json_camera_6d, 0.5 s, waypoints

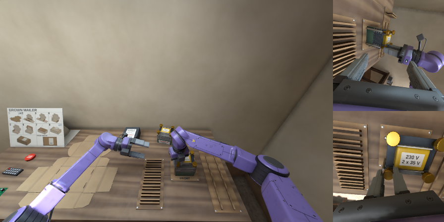R 63 291 641, 0 83 55, 96 -15 23, 24. L -121 218 626, 94 29 19, 34 -78 -52, 94. Base. Camera 1566, 0 -83 -56
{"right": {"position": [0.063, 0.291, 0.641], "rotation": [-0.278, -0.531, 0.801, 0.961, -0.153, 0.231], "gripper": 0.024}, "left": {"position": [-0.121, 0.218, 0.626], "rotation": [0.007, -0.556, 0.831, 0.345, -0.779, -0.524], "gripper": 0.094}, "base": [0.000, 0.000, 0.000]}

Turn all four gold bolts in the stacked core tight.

{"right": {"position": [0.063, 0.292, 0.640], "rotation": [-0.267, -0.532, 0.803, 0.964, -0.148, 0.223], "gripper": 0.035}, "left": {"position": [-0.121, 0.218, 0.626], "rotation": [0.008, -0.556, 0.831, 0.343, -0.779, -0.524], "gripper": 0.094}, "base": [0.000, 0.000, -0.001]}
